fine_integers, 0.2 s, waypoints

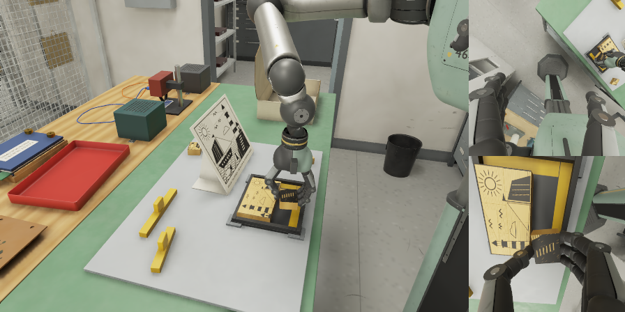R 344 -243 86, 0 0 -100, -88 48 0, 39, tips 0 -29 145, 23 27 146, 0 27 146, -23 28 146. L 312 126 522, 0 0 -100, 0 -100 0, 126, tips 0 76 145, 23 -74 147, 0 -74 147, -23 -74 147. Base. Camera 728 335 611, -32 -79 -52, -92 38 -1
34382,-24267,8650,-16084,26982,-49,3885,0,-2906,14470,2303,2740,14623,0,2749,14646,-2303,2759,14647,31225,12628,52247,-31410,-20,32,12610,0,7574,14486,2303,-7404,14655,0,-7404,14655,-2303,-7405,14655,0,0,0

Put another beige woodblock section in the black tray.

34874,-22343,7781,-13884,28136,10,2383,0,-1565,14148,2303,1969,14438,0,1969,14455,-2303,2074,14522,31210,12712,52248,-31426,-18,17,12610,0,7574,14486,2303,-7404,14655,0,-7404,14655,-2303,-7405,14655,8,2,-2
